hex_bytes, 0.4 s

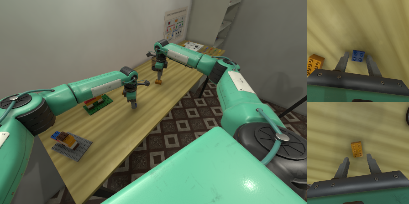R 49 483 703, 0 100 0, 29 0 96, 48. L -121 529 472, 0 100 -1, 8 -1 -100, 48. Base. Camera 548, 0 74 68, 100 0 0

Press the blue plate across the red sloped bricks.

8008008008008008009147FA80B8377F97FD801EE5800800800
